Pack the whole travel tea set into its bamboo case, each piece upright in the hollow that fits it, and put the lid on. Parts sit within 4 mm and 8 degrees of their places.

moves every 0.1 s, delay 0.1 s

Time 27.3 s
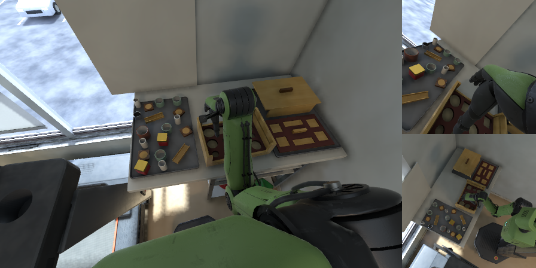C557 R515619346499600500473500596096t515488623i521606624m504606625r487607622e537629281

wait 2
Ri501500500r500489501
Ri502500500m501500500r500458494
Rm502500500r502437467
Rm502500500r503452448
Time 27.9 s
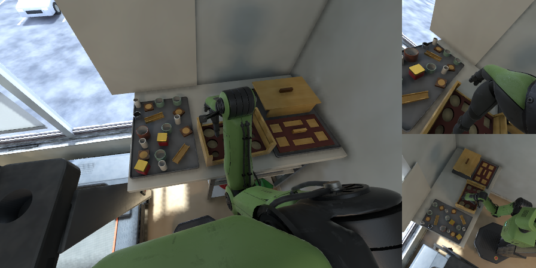C557 R515619346499600500473500596096t515488623i523605624m505606625r487574619e537629281

Ri501500500r502481459
Rr501497481
Rr500499493
Rr500500495
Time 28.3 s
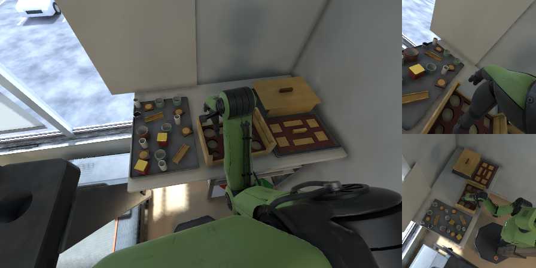C557 R515619346499600500473500596096t515488623i524605624m506606625r490540570e537629281

R496501503500499500500
R490502509500497500500
R481510518499494500500
R472521527499492500500t500501500i500499500m500499500
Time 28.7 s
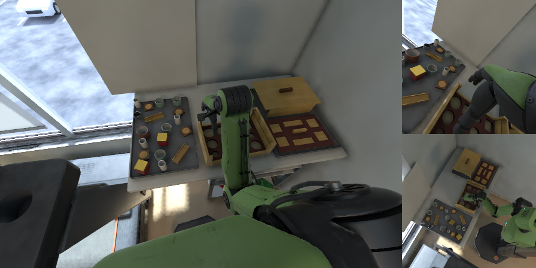C557 R513620347499600500471500596096t515488623i524605624m506606625r490540566e535628282

R465529534499490500500t500509501i500488501m500491500
R461534539500490500500t500512501i500485501m500488500
R459536540501490500500t500514501i500487500m500488500
R458537539502491500500t500511500i500489500m500488500
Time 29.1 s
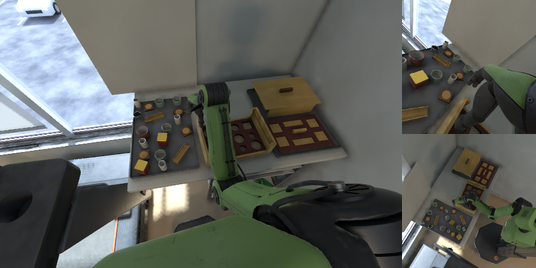C557 R497633362500600498457502590081t515498624i524592625m506596625r490540566e527626285

R458537538502492500500t500512500i500488500m500488500
R459536537502493500500t500513500i500488500m500488500
R464531531502494500500t500512500i500490500m500488500
R472525524t500509500i500495500m500493500
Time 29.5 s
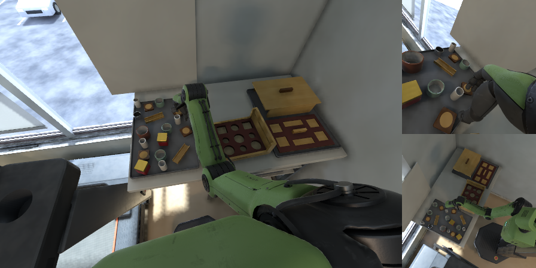C557 R480648378500600499446501584050t515514625i524577625m506581625r490540566e519620292

R483516515501498501500t500502500i500497500m500495500
R493506506t500502500m500497500
Rt500505499i500496499m500496499r500500499
Rt500502500i500499500m500499500r500500499
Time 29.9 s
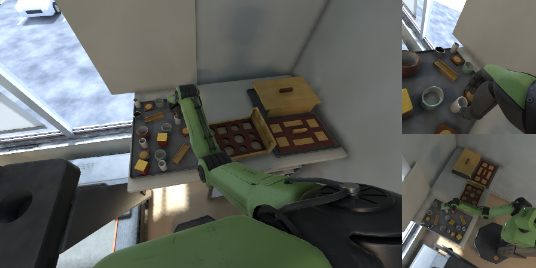C557 R474654383500600500444500583039t515520624i524573625m506574625r490540566e516615297

R499500500i500501500r501500500
R499500501500500500500r500500501
hold
hold
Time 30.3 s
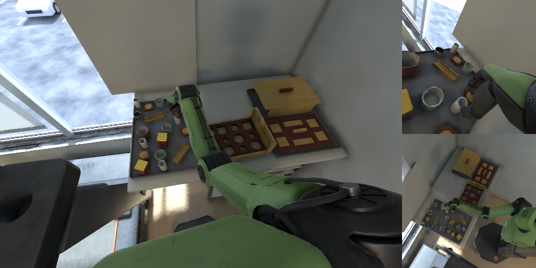C557 R474653383500600500444500583037t515521624i524573625m506573625r490540566e516615297

R500503499
R500507499
R500512499
R500514500500501500500t500501500m500499500
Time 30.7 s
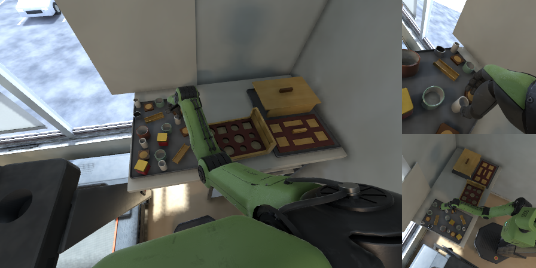C557 R474655383500600500444500583037t515521625i524573625m506573625r490540566e516615297

R500514500t500506500i500496500m500495500
R500511500
R500508500t500505500i500496500m500495500
Rt500505500i500496500m500495500
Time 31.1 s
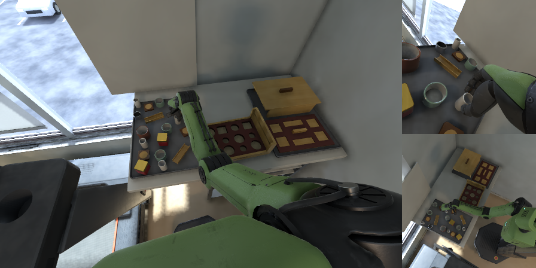C557 R474661383500600500445500583028t515526625i524569625m506568625r490540566e517616297

R500501500t500502500i500496500m500495500
Rt500499500i500496500m500500499
Ri500496500m500501499
Ri500495500
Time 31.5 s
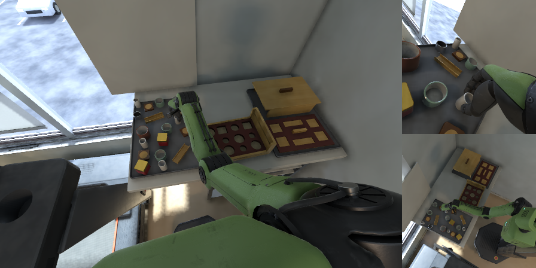C557 R474661383500600500445500583025t515526625i524565625m506567625r490540566e517616297

Rt500505499i500499500m500499500
Rt501510498i499499499m500496499r500500498
Rr500500497
Ri499497499r500500497
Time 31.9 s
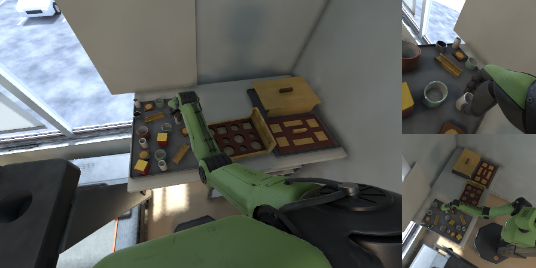C557 R474661383500600500445500583023t515527624i524564625m506567625r490540565e517616297

Rt500508498i500495499m500496499r500500497
Rt500510498m500495499r500500497
R500494500r500500497
R500483500r500500497
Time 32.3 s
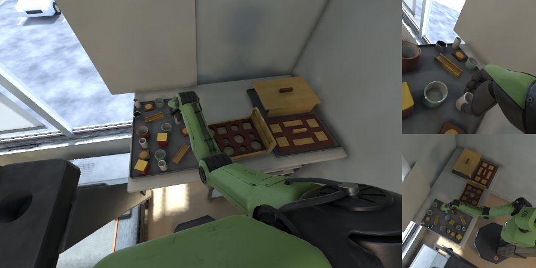C557 R474661383500600500445500583022t515528624i524564625m506566625r490540561e517616297

R500466500500499500500m500495498r500501497
R500451500500499501500
R501446499501500501500
R503451498502501502500t501510497r500501498
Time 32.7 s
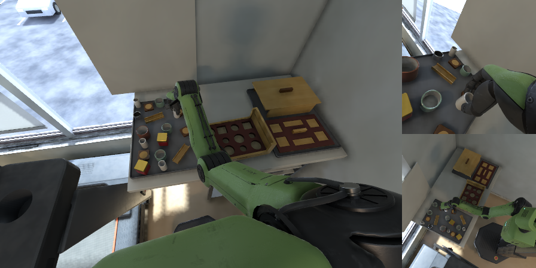C557 R474645383499600500444499583022t515528625i524564625m506566625r490541558e516615298

R512462495501503501500t501512497i499494498m500494498
R524476490499505500500t501513496m500493497r500501499
R538489483498508499500t501512497m500494498r500501499
R549499477498512499500t501513496m499493497
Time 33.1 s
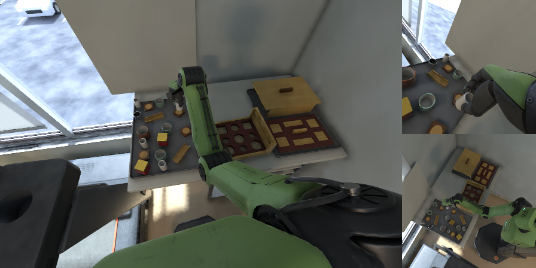C557 R481632380498600501449498586022t515528624i524564625m507566625r490542556e517615298

R557506473498515499500t502514496
R559509471498518499500
R560510470499520500500i499494498
R559511470500521500500t501514496
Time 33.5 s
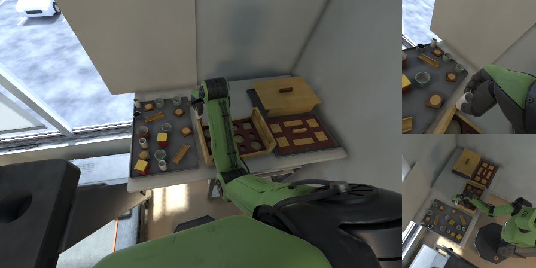C557 R504634369498600499470500595021t516528624i524564625m506566625r490543556e530624290

R560511469500522500500
R559511469499523499500
R558511469500523499500
R558513468501522498500
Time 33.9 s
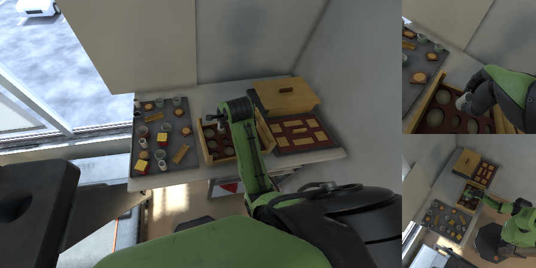C557 R529638356498600500501500600021t516528624i524564625m506566625r490543556e551630277

R553517471500519497500
R545523476499515497500t500511497m500495498
R533528484499510498500t500510498i499495499
R518530492499505500500t500509498i499496499m501496499
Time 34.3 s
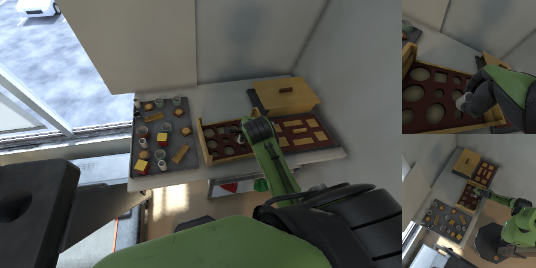C557 R549646345501600500526499597022t516528624i524564625m506566625r490543556e575628264

R507523497
R502511499
hold
R500500500
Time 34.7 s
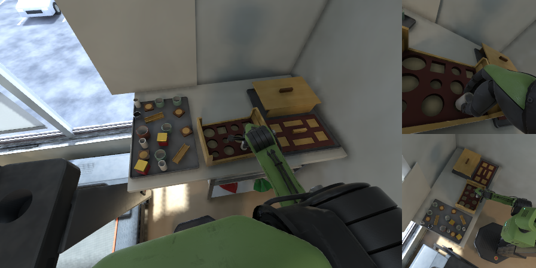C557 R553654344500600500529500596022t515528624i524564625m507566625r490543556e580627257

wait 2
R499504500500497499500
R498508500500494498500
R499509500500495498500
R501507501
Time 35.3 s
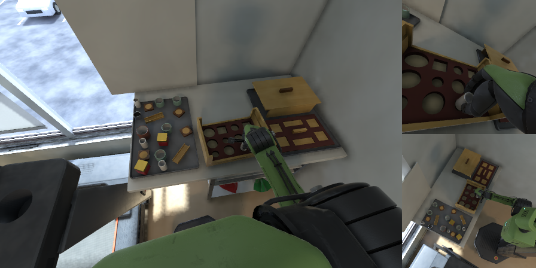C557 R552656344502600500524500597022t515528624i524564625m507566625r490543556e580627257

R501507501500499500500
R499507500
R499505499500499500500
hold
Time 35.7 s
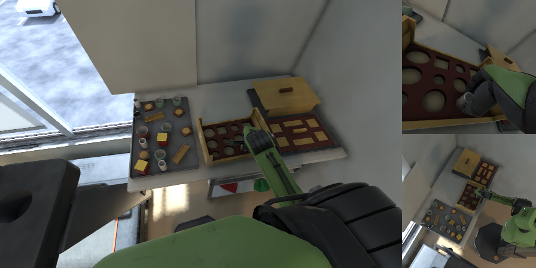C557 R552659344502600500522500598022t515528624i524564625m507566625r490543556e580627255

hold
Rt500507498i499497499
R499500500t500502500i500499500m500499500
R499499500t500499500i500501500m500501500
R500497500t500498500i500502500m500502500
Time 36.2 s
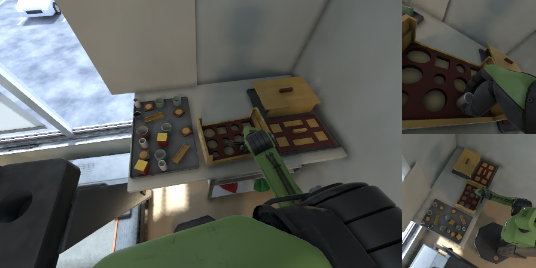C557 R552659344502600500521500598024t515527625i524564625m507567625r490543556e580627255

R500486500501501499500t500497500i500504500m500503500
R500472500501503499500t500497500i500504500m500504500
R499455500501504498500t500497500i500503500m500502500r500500501
R499445500501505497500i500502500r500498505
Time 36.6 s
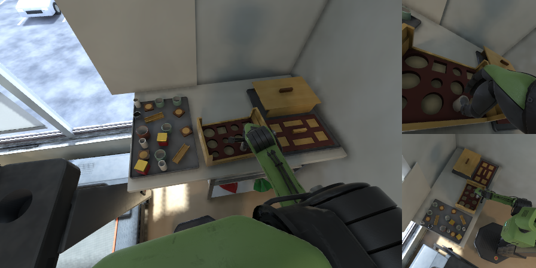C557 R552651344503600501524499597031t515524625i524568625m507571625r490543556e580627257

R499448500500505498500t500499500r500497506
R500458500500505498500i500501500r500498507
R500476500i500501500r500499505
R500491500r500500504
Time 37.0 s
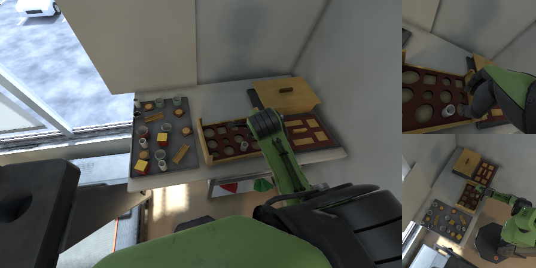C557 R552631344506600502530497595033t515522625i524570625m507571625r490540563e579626269

hold
Rt500501500
B500500501
B500500508
B500500521
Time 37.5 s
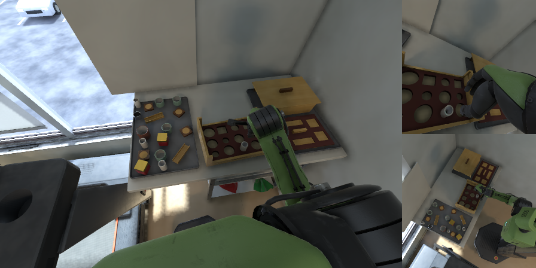C557 R552631344507600501531497595033t515523625i524571625m507571625r490540566e579625271

B500500537
R499500501 B500500550
B500500561
B500500569
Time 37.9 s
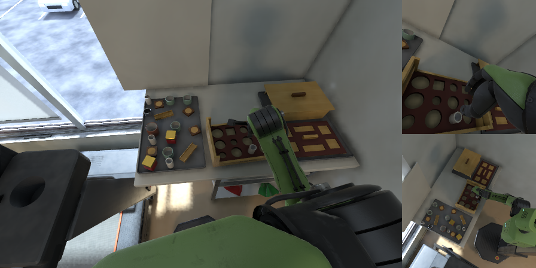C557 R552631344506600501530497595033t515523625i524571625m507571625r490540566e578625271

R499500500 B500500574
B500500576
B500500574
B500500569
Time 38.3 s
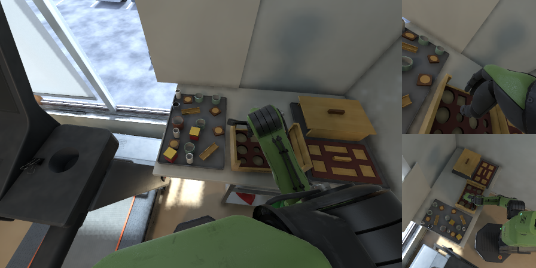C557 R552631344506600501530497595033t515523625i524571625m507571625r490540566e578625271

B500500560
B500500549
B500500536
B500500522
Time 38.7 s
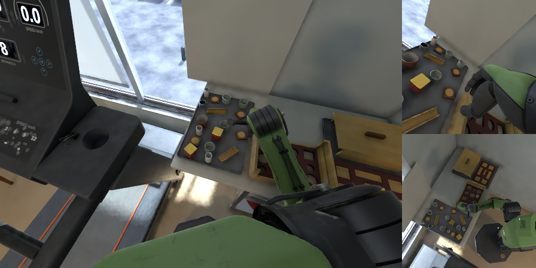C557 R552631344506600501530497595033t515523625i524571625m507571625r490540566e578625271

R500500499
R501500499
hold
hold
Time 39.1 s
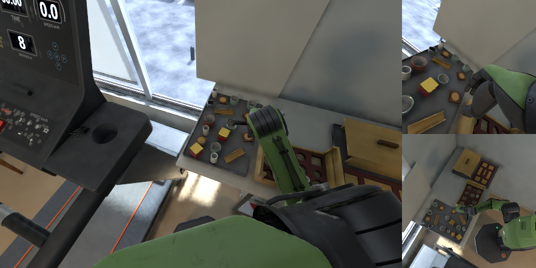C557 R552631344507600501530497595033t515523625i524571625m507571625r490540566e579625271

hold
hold
R500504500e500504500
R500511500e500512500
